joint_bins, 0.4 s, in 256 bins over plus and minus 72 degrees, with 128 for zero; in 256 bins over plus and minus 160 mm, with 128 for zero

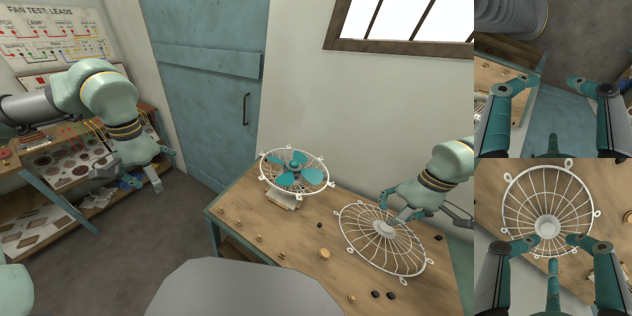R joints 106 72 -110 104 -117 101 100, 435 -440 138, 0 1 -100, 18 98 1, 47, tips 0 -31 146, 27 16 146, -27 16 146. L joints 112 60 -89 127 -112 124 138, 363 276 270, 0 0 -100, -38 92 0, 102, tips 0 34 146, 29 -17 146, -95 -55 130. Torso joints 349. Base. Camera 109 10 594, 76 10 -64, 13 -99 0

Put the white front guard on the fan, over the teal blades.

122 129 128 127 127 121 129 84 128 128 128 128 128 128 128 128 128 128 128 128 128 128 128 128 183 128 128 128 128 128 128 128 128 128 128 128 128 128
